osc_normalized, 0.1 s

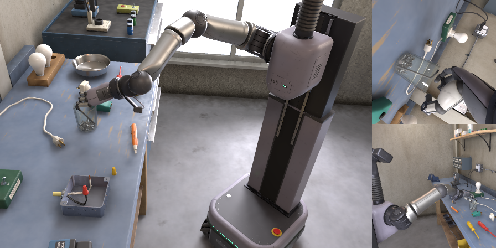R 691 -344 992, 2 -88 -48, 100 2 1, 20, tips 14 16 91, 14 62 91, 6 37 62, -9 34 55. Camera 1137 507 1612, -58 -54 -60, -72 70 7

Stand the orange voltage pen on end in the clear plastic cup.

[-0.002, 0.029, 0.002, 0.000, 0.000, 0.000, 0.49, 0.000, 0.000, 0.000, 0.000, 0.000, 0.000, 0.000, 0.000, 0.000, 0.000, 0.000, 0.000]
